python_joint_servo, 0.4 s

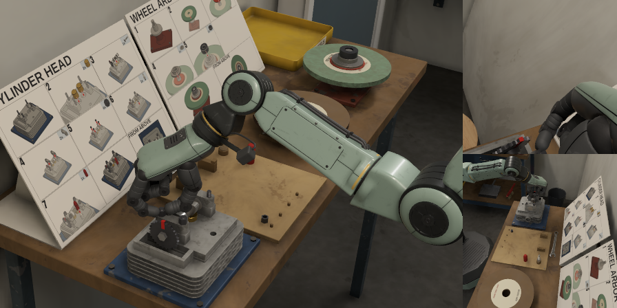R joints -13 20 87 27 -76 -40, 642 246 110, 4 7 -100, 57 82 8, 0, tips 20 42 129, 26 68 131, 8 54 76, -13 51 67. Torso joints 774. Camera -163 904 918, 59 -60 -55, -69 -72 5
arm.servo_j([-0.235, 0.357, 1.526, 0.473, -1.331, -0.705])
arm.gripper.move(0.000)
arm.move_thumb(0.020, 0.042, 0.129)
arm.move_index(0.026, 0.068, 0.131)
arm.move_middle(0.008, 0.054, 0.076)
arm.move_ring(-0.013, 0.051, 0.067)
torso.move(0.774)

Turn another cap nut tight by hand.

arm.servo_j([-0.265, 0.320, 1.579, 0.354, -1.266, -0.511])
arm.move_thumb(0.026, 0.063, 0.117)
arm.move_index(0.028, 0.050, 0.119)
arm.move_middle(0.008, 0.053, 0.076)
